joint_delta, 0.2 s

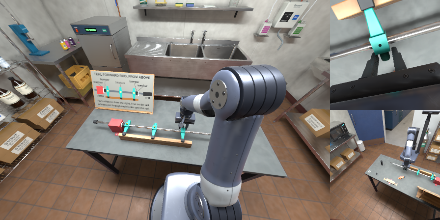R joints -16 29 103 0 48 15, 427 104 917, 0 0 -100, -2 100 0, 32. Torso joints 502. Base. Head 8 48. Camera 19 165 1525, 66 9 -74, 14 -99 0

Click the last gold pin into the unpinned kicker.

R499491498500511501500 B500500500
